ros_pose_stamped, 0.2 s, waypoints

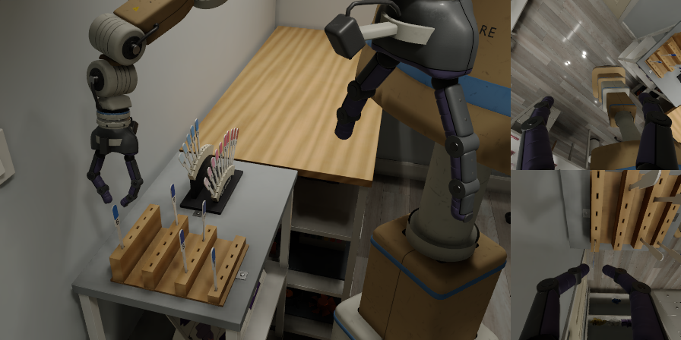R 507 -369 190, 15 16 -98, -71 71 1, 19, tips 0 -18 146, 0 18 147. L 370 178 536, 0 0 -100, 0 -100 0, 126, tips 0 75 146, 0 -74 147. Base. Camera 672 441 770, -43 -72 -54, -87 50 2
right_pose: {position: {x: 0.5067, y: -0.3691, z: 0.1902}, orientation: {x: -0.379, y: 0.919, z: 0.046, w: 0.101}}
right_gripper: {position: 0.0191}
right_thumb: {thumb_x: 0.0000, thumb_y: -0.0181, thumb_z: 0.1460}
right_index: {index_x: 0.0000, index_y: 0.0176, index_z: 0.1467}
left_pose: {position: {x: 0.3695, y: 0.1785, z: 0.5360}, orientation: {x: -1.000, y: 0.000, z: 0.001, w: 0.001}}
left_gripper: {position: 0.1261}
left_thumb: {thumb_x: 0.0000, thumb_y: 0.0745, thumb_z: 0.1460}
left_index: {index_x: 0.0000, index_y: -0.0740, index_z: 0.1466}
base: {forward: 0.0000, left: 0.0000, turn_left: 0.000}

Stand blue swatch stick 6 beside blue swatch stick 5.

right_pose: {position: {x: 0.5094, y: -0.3674, z: 0.1731}, orientation: {x: -0.379, y: 0.918, z: 0.043, w: 0.106}}
right_gripper: {position: 0.0192}
right_thumb: {thumb_x: 0.0000, thumb_y: -0.0174, thumb_z: 0.1461}
right_index: {index_x: 0.0000, index_y: 0.0171, index_z: 0.1470}
left_pose: {position: {x: 0.3689, y: 0.1781, z: 0.5363}, orientation: {x: -1.000, y: 0.000, z: 0.000, w: 0.000}}
base: {forward: 0.0001, left: 0.0000, turn_left: 0.001}
